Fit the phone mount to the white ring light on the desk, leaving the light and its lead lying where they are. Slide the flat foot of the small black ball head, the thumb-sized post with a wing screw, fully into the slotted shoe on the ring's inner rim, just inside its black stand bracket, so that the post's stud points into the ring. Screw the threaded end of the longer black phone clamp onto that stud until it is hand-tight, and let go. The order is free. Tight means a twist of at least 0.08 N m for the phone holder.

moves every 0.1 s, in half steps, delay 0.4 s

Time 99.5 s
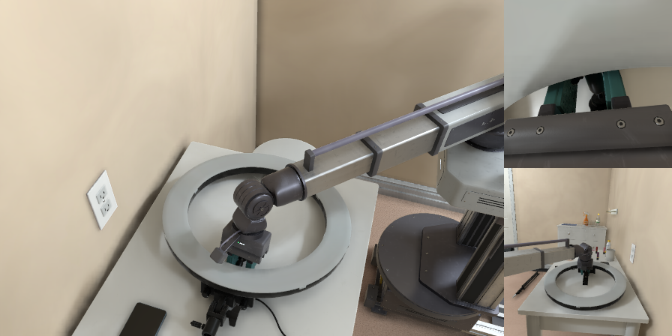C546 R495727389486594470409499542031e524681415

hold
hold
R501500504500494500500
R502500511500488500500
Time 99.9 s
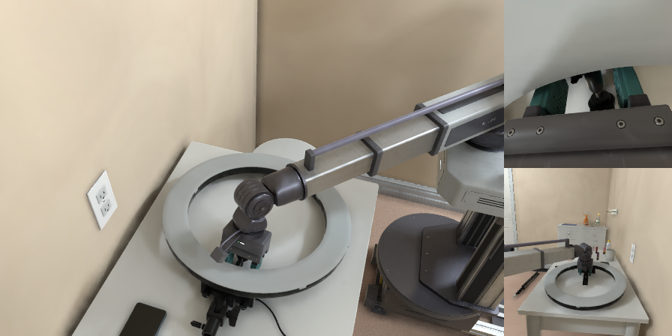C546 R495727389485594470409499542053e525681415

R501500514500486500500
R501500514500486500500
hold
R499500504500496500500
hold
R500500500
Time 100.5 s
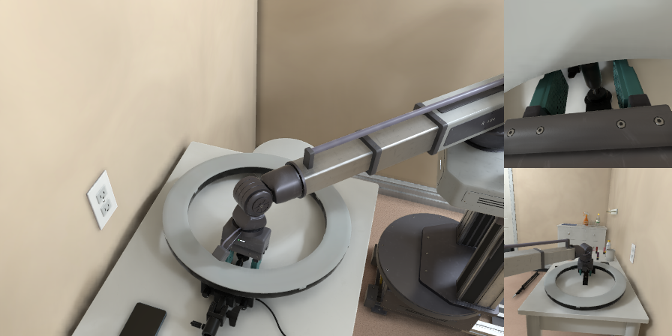C546 R496727391487594469406499534053e524681418

hold
R500496500
R500486500e500486500
R500470500e500470500
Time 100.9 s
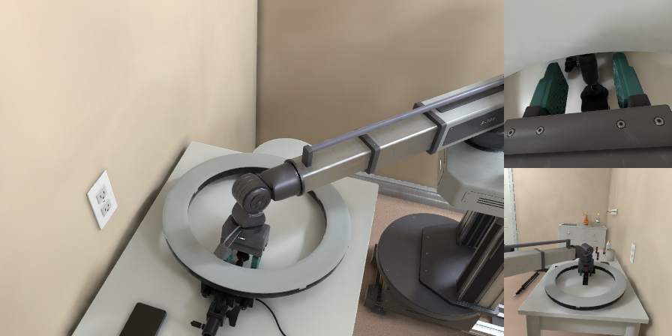C546 R496727392488594469405499532053e524681419

R500456500e502458502
R500444500e503452505
R500438500e503452507
R500440500e503454505
R500442500e502454502
